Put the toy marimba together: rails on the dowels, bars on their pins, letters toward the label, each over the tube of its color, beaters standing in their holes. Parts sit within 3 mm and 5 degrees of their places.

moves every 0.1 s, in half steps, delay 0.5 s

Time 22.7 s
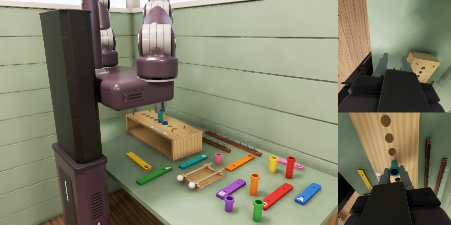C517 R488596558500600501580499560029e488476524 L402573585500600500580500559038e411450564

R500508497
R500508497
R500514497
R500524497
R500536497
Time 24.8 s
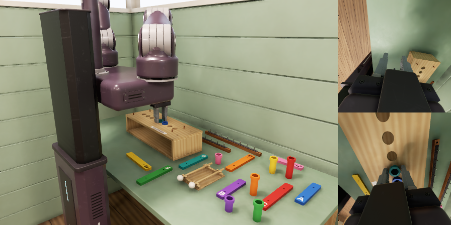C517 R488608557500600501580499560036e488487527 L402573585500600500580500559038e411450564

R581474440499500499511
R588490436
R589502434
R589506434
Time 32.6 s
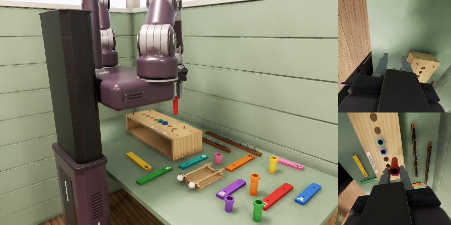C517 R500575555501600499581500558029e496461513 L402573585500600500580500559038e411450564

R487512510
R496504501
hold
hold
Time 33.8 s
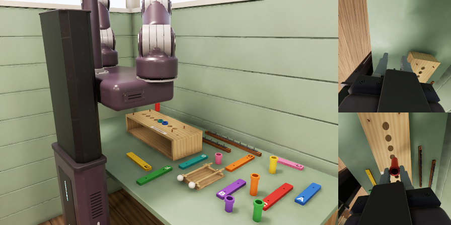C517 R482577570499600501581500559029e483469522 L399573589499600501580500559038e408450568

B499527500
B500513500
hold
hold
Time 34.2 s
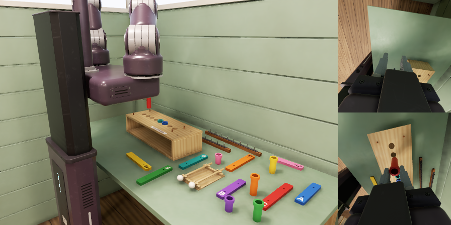C517 R469578585500600500581500559029e470469537 L386574603500600500580500559038e395450582

hold
hold
hold
hold
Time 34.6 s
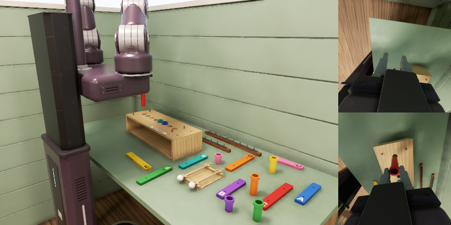C517 R465578589500600500581500559029e466468542 L382573608500600500580500559038e391449587

hold
hold
R502506496
R500518497500498500500
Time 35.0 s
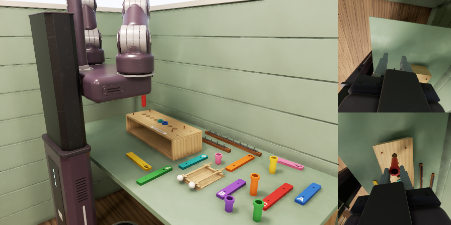C517 R465578590500600500581500559029e466469542 L382573608500600500580500559038e390450587

R500532500
R500540500
R500534497
R500522497
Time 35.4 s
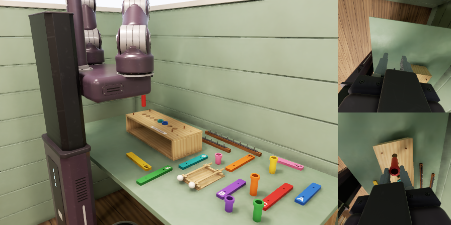C517 R465578589500600500581500559029e466469542 L382573608500600500580500559038e391450587

R502510496
hold
R500498497
hold
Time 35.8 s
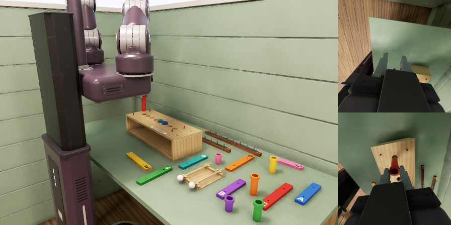C517 R465586590500600500580500560029e466475545 L382573608500600500580500559038e391450587

hold
R499504499
R499510499
R500510497
R501508499
R501508499
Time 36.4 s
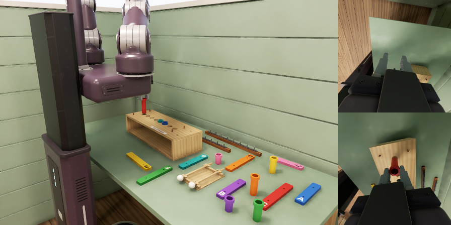C517 R465587589500600500580500560029e466476545 L382573608500600500580500559038e391450587

R500510497
R499516499
R499526499
R500538497
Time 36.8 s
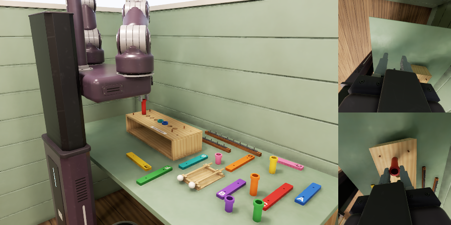C517 R465590589500600500580500560029e466477546 L382573608500600500580500559038e391450587

R500548497
R502552496
R500548497
R500536497
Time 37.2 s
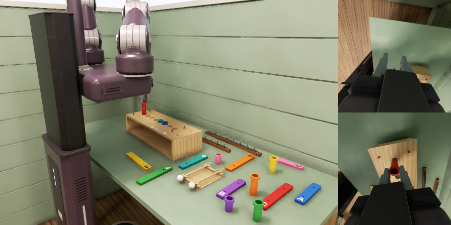C517 R465594590500600500580500560029e465481547 L382573608500600500580500559038e391450587

R500522497
hold
hold
R500498497
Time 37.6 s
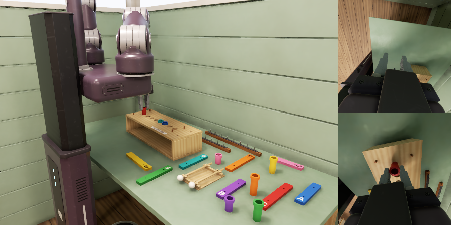C517 R465605589500600500580500560029e465490550 L382573608500600500580500559038e391450587

hold
R500498497500500500510
R500498497500500500508
R500496497
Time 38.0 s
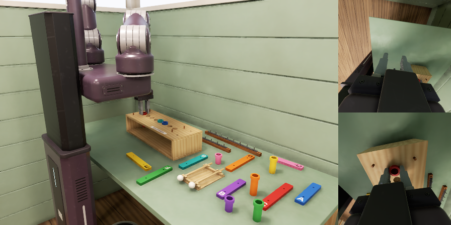C517 R465608589500600500580500560029e465492550 L382573608500600500580500559038e391450587

R500486497
R503474494
R515468478
R531466457
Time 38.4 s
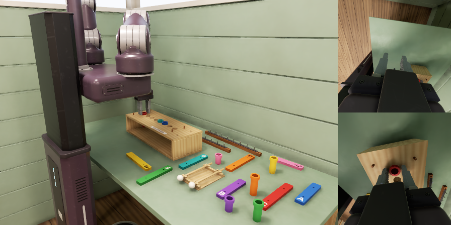C517 R465608589500600500580500560037e465492550 L382573608500600500580500559038e391450587

R547476433 L500498497
R559488417500500500511
R563496410
R564500408499502499500
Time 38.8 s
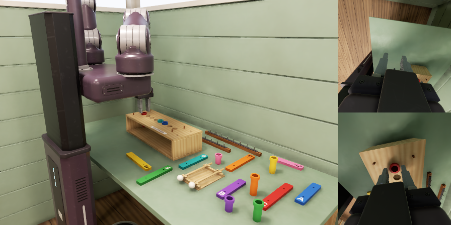C517 R466603588500600500580500560037e466487549 L382573608500600500580500559038e391450587

R564502408
R564502408499500499500
R566504407
R563504407499500499500
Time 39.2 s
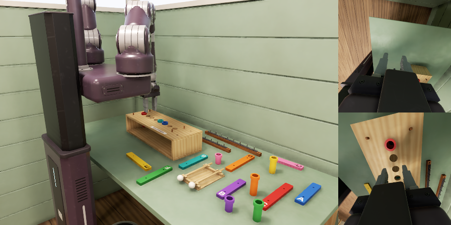C517 R479600569499600501580500560048e475478544 L382573608500600500580500559038e390450587

R564502408e559498452 Le499500501
R565504405
R564504405
R564502408
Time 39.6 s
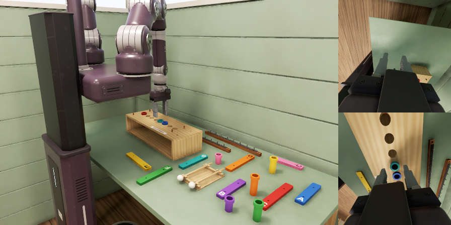C517 R491601552500600501580500559048e487475538 L382573608500600500580500559038e390450587

R566502410
R564502411
R564502408
R564502408
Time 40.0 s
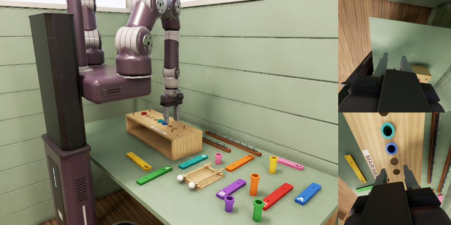C517 R504602533499600501580500559048e502474528 L382573608500600500580500559038e390450587

R564502408
R564502408497502497500
R566502410
R564502411
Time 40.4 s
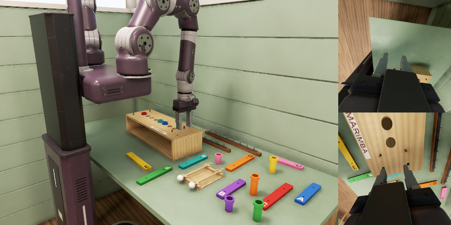C517 R518602514499600501580500559048e517475513 L382573608500600500580500559038e390450587

R566502410
R567502408
R569502410
R571500410
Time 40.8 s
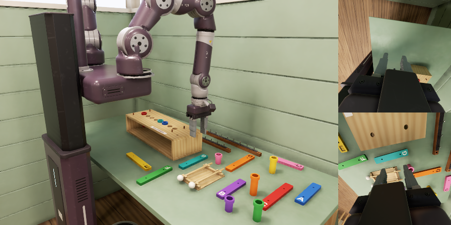C517 R533603492500600501581500559048e528476493 L382573608500600500580500559038e390450587

R573498408
R570500408
R566500407
R563502407
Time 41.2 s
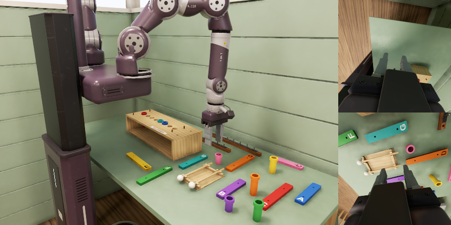C517 R546604473500600500581500559048e537477476 L382573608500600500580500559038e390450587

R562508411
R554514421
R537522449
R518526475
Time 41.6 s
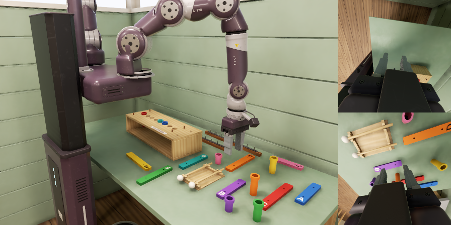C517 R560604454499600501581500559048e540480460 L382573608500600500580500559038e390450587

R506518492
hold
hold
hold
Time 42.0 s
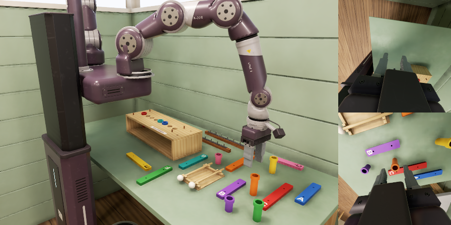C517 R570608441499600501581500559048e541487451 L382573607500600500580500559038e390450587

hold
hold
hold
R497500500
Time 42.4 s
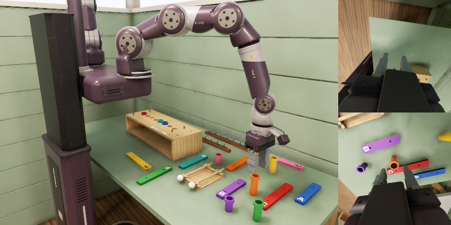C517 R570610439500600500581500559048e541490450 L382573608500600500580500559038e390450587

hold
R499498501
R499498501
hold
R497502500
R497510500
R497520500
R499526501
R497528503499500499500
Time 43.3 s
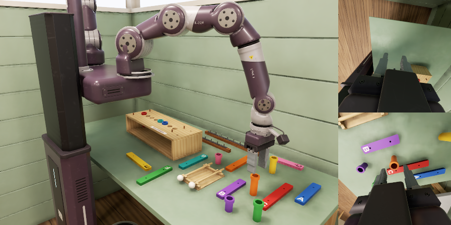C517 R570610440500600500581500559048e541490450 L382573608500600500580500559038e390450587

R496522501
R496514501
hold
hold
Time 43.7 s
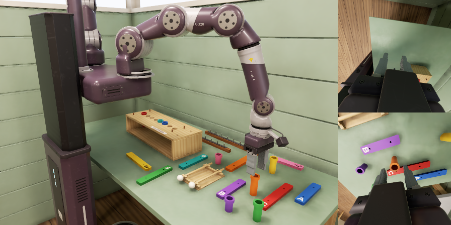C517 R570614440500600501581500559048e542494450 L382573608500600500580500559038e390450587

R499498499500500500460
R499498499500500500460
R500498500500500500463
hold
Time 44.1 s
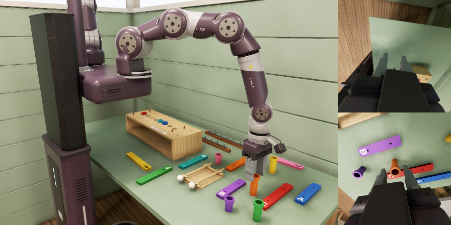C517 R569618440500600500581500559048e543497450 L382573608500600500580500559038e390450587

hold
hold
R499490499
R497476500
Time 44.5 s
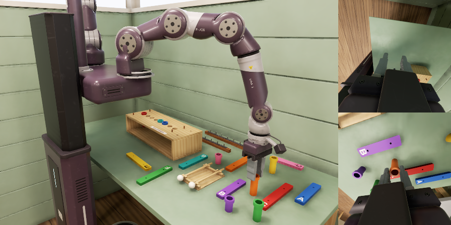C517 R570618440500600500581500559029e542497450 L382573608500600500580500559038e390450587

R496452504
R491430511
R480416528
R465416547
R450434570
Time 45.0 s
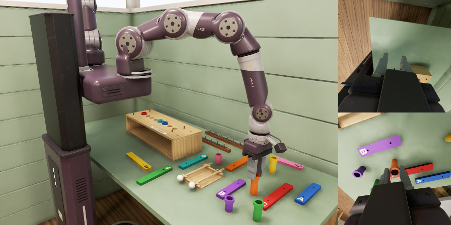C517 R569615440500600500581500559029e542494450 L382573608500600500580500559038e390450587

R440456582
R436474589
R434486590
R434490593
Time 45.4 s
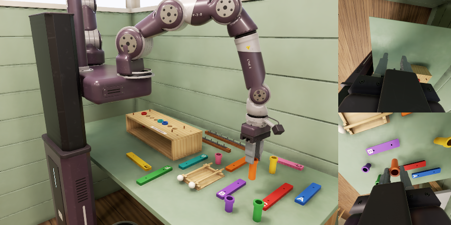C517 R566599446501600499581500559029e538478455 L382573608500600500580500559038e390450587

R434490593
R433490592
R431490593e464486578 Le499500501
R431490593
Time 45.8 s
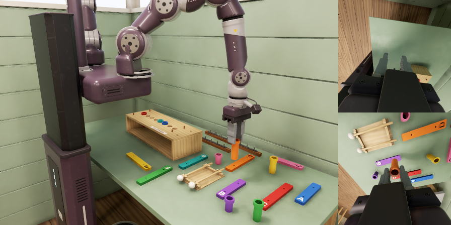C517 R553593464501600499581500559029e534468467 L382573608500600500580500559038e390450587

R434490593
R438488592
R440486593501498501500
R438486595
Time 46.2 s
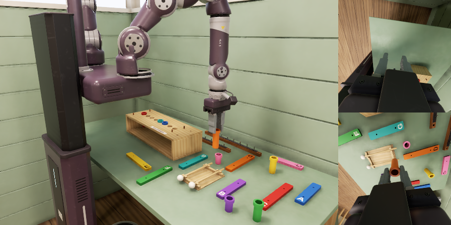C517 R537591487501600500581499559029e529464483 L382573608500600500580500559038e390450587

R438486595
R437484596
R437484596
R438486598503500503500
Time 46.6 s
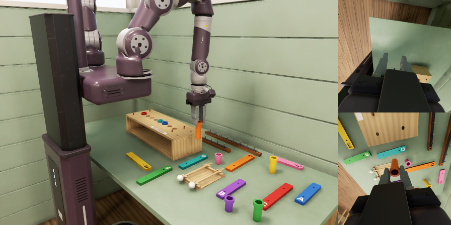C517 R523589506501600499580500559029e519462502 L382573608500600500580500559038e390450587

R438486598
R437484596
R438484598
R438482598
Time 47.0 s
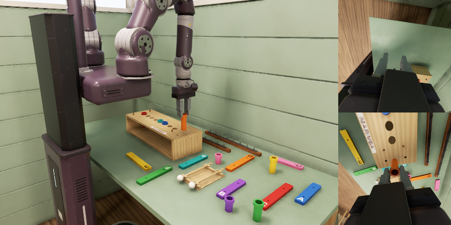C517 R509587526501600499580500559029e506460520 L382573608500600500580500559038e390450587

R438484598
R433490592
R433490592
R433490592
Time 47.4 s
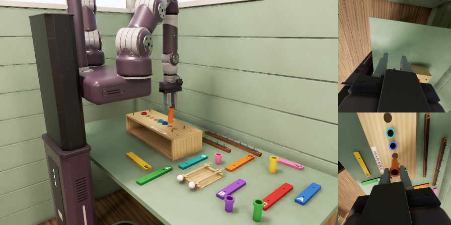C517 R496585546500600499580500560029e492459532 L382573608500600500580500559038e390450587

R434496590
R443510579
R455526563503500503500
R474534536
